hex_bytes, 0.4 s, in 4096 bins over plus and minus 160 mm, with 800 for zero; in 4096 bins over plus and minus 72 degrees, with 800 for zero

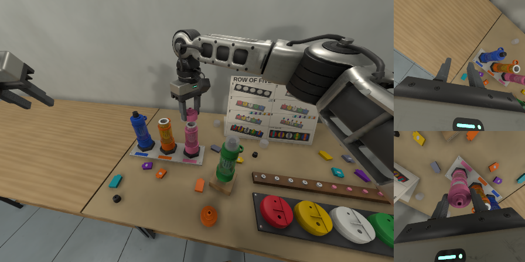R -22 254 397, 0 100 0, -73 0 -68, 49. L -402 156 298, -13 87 48, 96 0 27, 39. Base. Head -5 40. Camera 1268, 0 64 77, 100 0 0

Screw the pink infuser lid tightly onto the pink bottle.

80F7F8940800800800A55800800800800800800A5F800800800800800
